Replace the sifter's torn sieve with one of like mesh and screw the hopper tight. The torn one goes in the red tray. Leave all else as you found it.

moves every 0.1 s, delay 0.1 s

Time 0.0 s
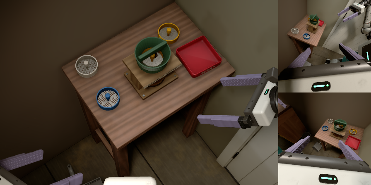C566 R545734352431567527552520583128e622742289 L453726307563564544577459450128e373733237

hold
B505500498
B516500493
B531500487
B544499481
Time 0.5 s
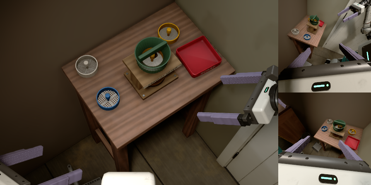C566 R545734356431567529554519582128e619742292 L452726313563564543576460449128e370733246

B553499477
B556499476
B554499477
B547499479
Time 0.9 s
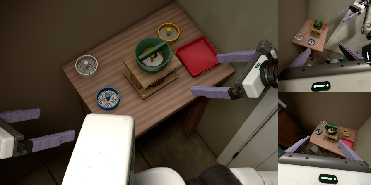C566 R543734375434567533559520578128e613742305 L447726339566564538572459444128e361733277

R501500499 B536499484
B522499490
hold
hold
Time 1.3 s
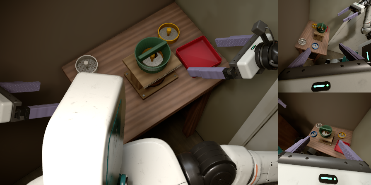C566 R543735384435567535562520576128e610742311 L446726351568565535570459441128e357733291

hold
hold
hold
hold
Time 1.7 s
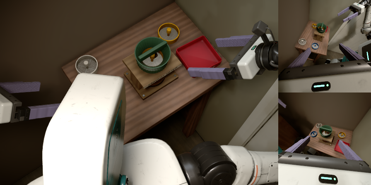C566 R543735383435567536562520576128e610742311 L446726351568564535570459441128e357733291

hold
hold
R504504496501500500460 L507502505501501500460 B500500500
R508508492502500500460 L514505510502501501460
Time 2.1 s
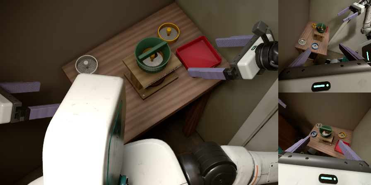C566 R544735383435567536562519576128e610744310 L447726351568564535569460441128e358733292

R512512489503501500460 L518506513503501501460
R515516488504501499500 L519506515504502501460
R518523492505502498460 L525509520505503501460
R519529499507503498460 L533512526506503501467
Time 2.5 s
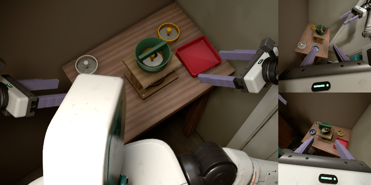C566 R550742378436565542564513576075e605754301 L456730359568564537568464436053e363735301

R513530515507504498460 L537513529506503501500
R504526529507504498478 L537513529507503502500
R497521539506504498500 L536514530508503502500
R493516542504504499500 L537515530508503502500
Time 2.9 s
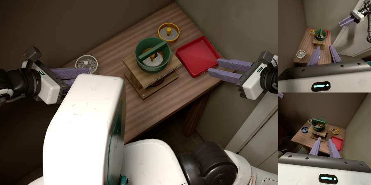C566 R553754389440561552568504573033e601761297 L472736372568562539566473429040e374737313

R492511536503503499500 L537515530508503502500
R492506528503502499500 L536514531508504502500
R494504522502502500500e505493511 L536514531508504502500
R495503518501502500500 L536514531508503502500
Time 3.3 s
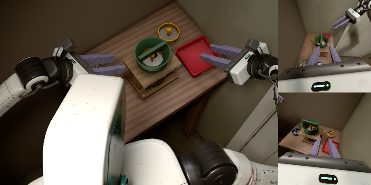C566 R549758402443560556570501571033e603758303 L488742385568560542562484423040e387739322

R498502510 L535515531508503502500
R499499503 L533514530508503502500
R499499500501500500500 L527512525507503502500
L521509520506502502500
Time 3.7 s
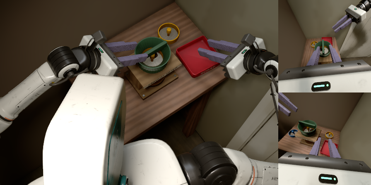C566 R548758405443560557571500570033e603757305 L501748396568558544558493419040e397740327

L516507515505501501500
L511505511504501501500
L506503507
L503501503
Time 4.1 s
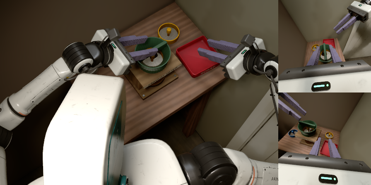C566 R548758405443559557571500570033e603758305 L508751403568557546556500417040e405739330

hold
L500500500
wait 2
L501505501
L503511503
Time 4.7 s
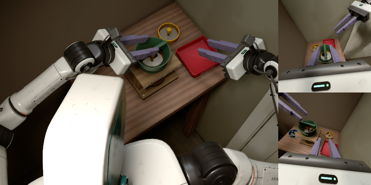C566 R548758405443559557571500570033e603758305 L508751403568556547557500418040e405740330

L506519506
L508523507500501500500
L508520505
L505513504
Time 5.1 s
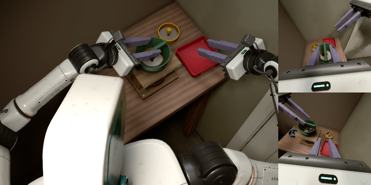C566 R548758405443559557571500570033e603758305 L511760405569557546556500417040e408743330

L503506502
hold
hold
L500500500500500500460
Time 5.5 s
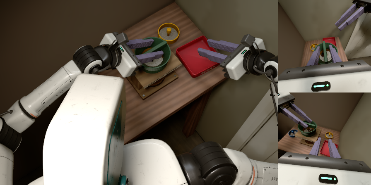C566 R548758405443559557571500570033e603758305 L512762406569556546556500417040e409744330

hold
hold
hold
hold
hold
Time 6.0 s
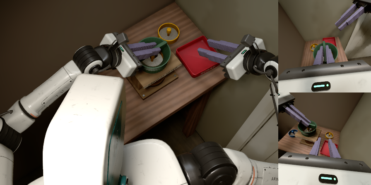C566 R548758405443559557571500570033e603758305 L512762406568556546556500417011e409744330

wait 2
L499501501500492500500
L498501502500484500500
L498501502500480500500
L498501502500480500500
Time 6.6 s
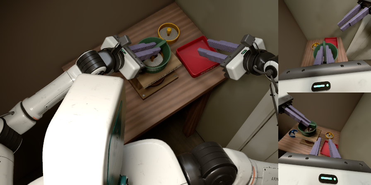C566 R548758405443559557571500570033e603758305 L512762407561556556568500427011e411746329

L498501502500480500500
L498501502500481500500e518502502
L498501502500481500500e516491506
L498500501500482500540e514483508
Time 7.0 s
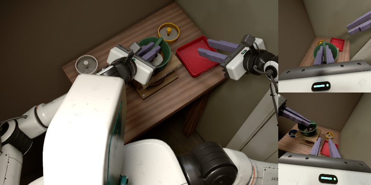C566 R548758405443559557571500570033e603758305 L511762407541556572587500450011e418745331

L498500501500489500540
L499500501500497500540
L499500500500500500540
L501499500500500500540
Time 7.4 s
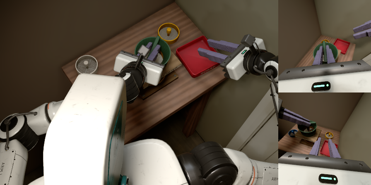C566 R548758405443559557571500570033e603757305 L510762408531556577593500463036e421743332

L501500499500500500535
L501500499
R500500500
hold
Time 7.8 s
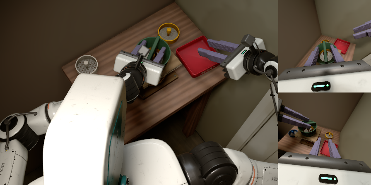C566 R548758405443559557571500570033e603757305 L510762407531556577593500463063e421743332

hold
hold
hold
Le496491503
Le492479507
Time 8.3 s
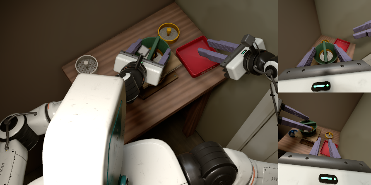C566 R548758405443559557571500570033e603757304 L511762407531556577593500463082e420741332

L500500501e491472508
Le493470507
Le494468506
L500500500500501500514e495467505
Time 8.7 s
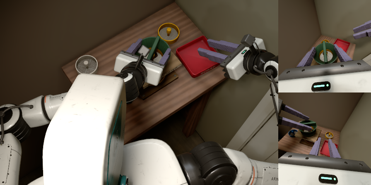C566 R548758405443559557571500570033e603757305 L511762408531556577593500463082e418732335

L496499508e496476503
L491497522499503500500e494486501
L486498528499504500500e489493499
L482498527500505500500
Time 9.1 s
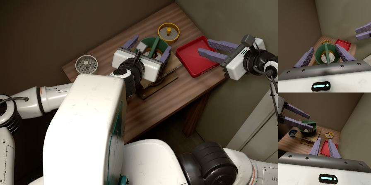C566 R548758405443559557571500570033e603758305 L508761414533556576592500460096e415721336

L478499520500505500500
L473499512500505500500
L467499503500504500500
R499500500 L471501490500505500500
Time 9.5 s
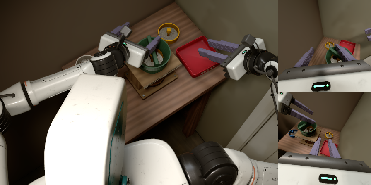C566 R549758405443559557571500570033e603758305 L498761421539556573588500453096e404720334

L483501479500505501500
L494501472500505501500e478497492
L507501472500506500500
L519500477500506500500
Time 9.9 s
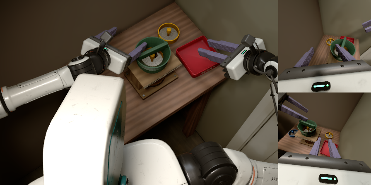C566 R548758405443559557571500570033e603758305 L492761413543556570585500448096e396720331

L529500487500506500500
L537500496500506500500
L533500511500506500500
L525500523500506500500
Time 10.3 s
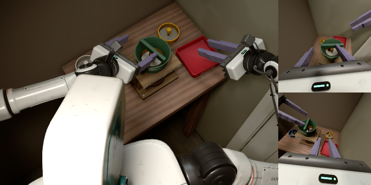C566 R548758405443559557571500570033e603758305 L505761408550556566580500440096e403720334

L511500530500505500500e519490505
L499500531500505500500e512491503
L485499528500505500500e502496501
L475499520500505500500
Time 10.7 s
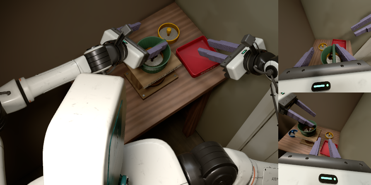C566 R548758405443559557571500570033e603757304 L508761420556556561574499433097e409717335

L467499510501504501500
L470500495501505500500
L479501482500505500500
L489501473500505500500
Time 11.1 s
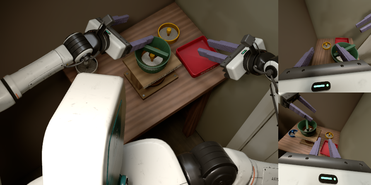C566 R548758405443559557571500570033e603757304 L496760421560556557569500428096e398718332

L503500471500506500500
L516500474500506501500
L527499482500505500500
L535500491500506500500
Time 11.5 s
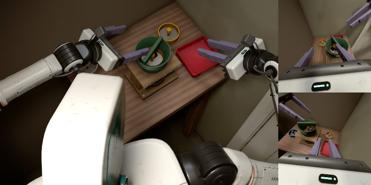C566 R548758405443559557571500570033e603757304 L499760410564556552563500423096e396718331

L533500507500506500500
L528500519500506500500
L517500528500505500500
L504499532500505500500
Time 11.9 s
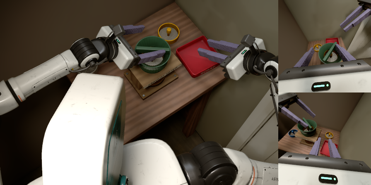C566 R548758405443559557571500570033e603757304 L512760415569556546556500417096e410721335

L490500529500505500500
L478500523501504500500
L471501512502504500500
L470501500501504501500
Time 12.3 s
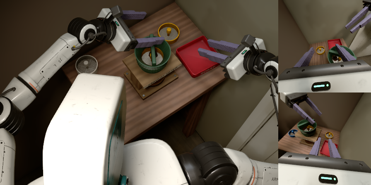C566 R548758405443559557571500570033e603757304 L508759424572556540550499413097e416725336

L474501488501504501500
L483501477501505501500
L498500471501506501500
L512499471500506500500
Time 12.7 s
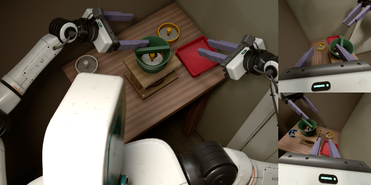C566 R548758405443559557571500570033e603757304 L498759418575556535543500410096e403727333

L524499476499506500500
L533500485500506500500
L533500501500506500500
L530500513500505500500
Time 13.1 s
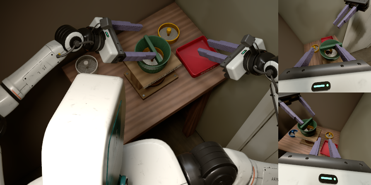C566 R548758405443559557571500570033e603757304 L507759410577556530536500407096e406727334

L521500518500504500500
L512500517500503500460
L501500505500501500460
L494500487501500500460
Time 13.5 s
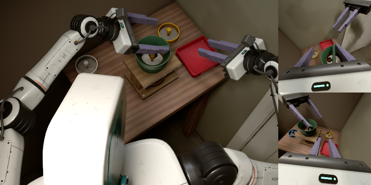C566 R549758405443559557571500570033e603757304 L517759416579556523529499404095e424726336

L489500476501499500460
L485502475500499500460
L491503479499501499464
L498502489
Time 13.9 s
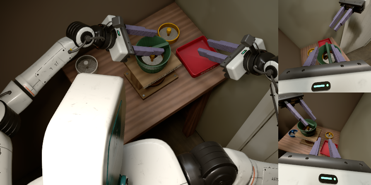C566 R548758405443559557571500570033e603757304 L513759408579556525530500405056e411728335

L500500497500500500500
L500500500500500500480
hold
hold
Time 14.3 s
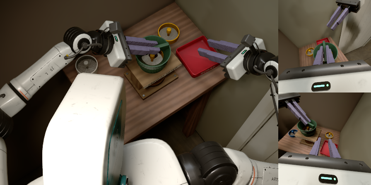C566 R548758405443559557571500570033e603757304 L512760405579556524529500404011e408728334

hold
L500500502500492501500
L499500503500483501500
L499500503500480501500
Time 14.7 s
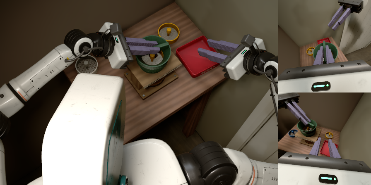C566 R548758405443559557571500570033e603757304 L512760406575556534541500409011e405725333

L499500503500481501500
L499500502500482501500
L499500502499482501500
L499498502499481500500
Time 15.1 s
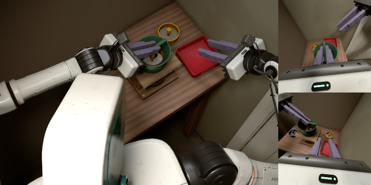C566 R548758405443559557571500570033e603757304 L512760406564556552562500422011e403717334

L498497502500481500500
L499497501500488499500
L500498501500496499500
hold
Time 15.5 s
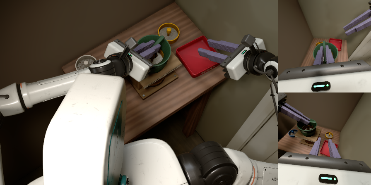C566 R548758405443559557571500570033e603757304 L511759407552556564578500437011e407717335

hold
R496500500 L500494499
R490501499 L499488499
R482502499 L494481497500501500500
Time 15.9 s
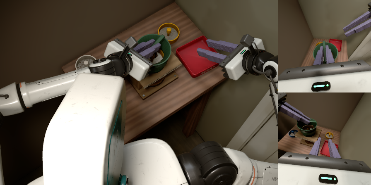C566 R547758405443559557571500570033e603757304 L511757407552556564578500437011e407716335

R474503499500499500500 L488477492500502500500
R464504498 L475482485500503500500
R457505497500499500500 L465492478500504500500e458493484
R455505497500498500500 L459498475500506500500e454495479
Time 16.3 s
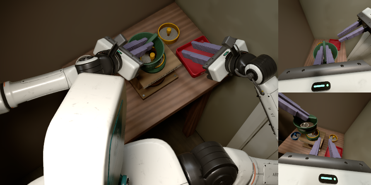C566 R531760404443560556570500571033e604755309 L501749400555556562575500434011e394711331

R457505497 L458501474500506500500e452497474
R462504498 L462501476500505500500
R469503498500499501500 L468501479500504500500
R480503499 L478502485499503500500
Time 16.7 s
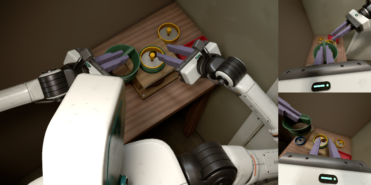C566 R515762403442560555569500572033e606750319 L485749390560556558570500428011e376711319

R489502499 L487502491499502501500
R495501499 L495500496
R498500500 L498500499500501500500
L500500500
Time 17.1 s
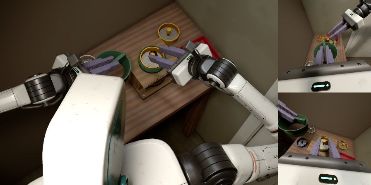C566 R511763402441560555569500573033e606749321 L481749387560556556568500427011e373710316

hold
hold
hold
R499504501
R497508503
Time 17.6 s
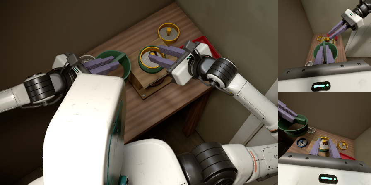C566 R511763403441559555569500573033e606749321 L481749388561556556568500427011e373710316

R494514506 L500500500
R493518507e500498506
R494516506
R496510504
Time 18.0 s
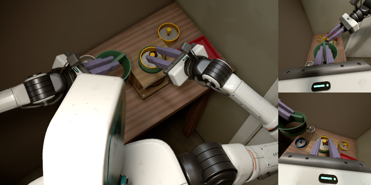C566 R509769405441560555569500573033e605749323 L481750388561556556568500427011e373710316

R498504502
hold
hold
R500501499500500500467
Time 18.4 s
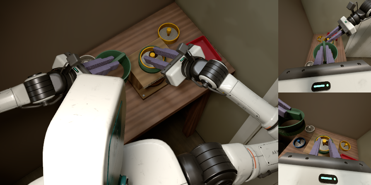C566 R508772406441559555569500573033e605749323 L481749388561556556568500427011e373710316

hold
R500500500
hold
hold
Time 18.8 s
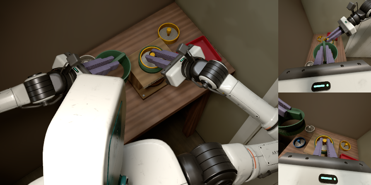C566 R508772406441559555569500573015e605749323 L481749388561556556568500427011e373710316

hold
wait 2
R500495500
R500488500
R501479500
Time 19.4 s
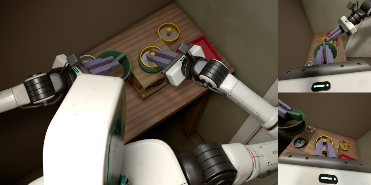C566 R508769406441559555569501573015e605748324 L481749388561556556568500427011e373710316

R503474502
R512478506500502500500
R524486510500505500500
R535496515500507500500
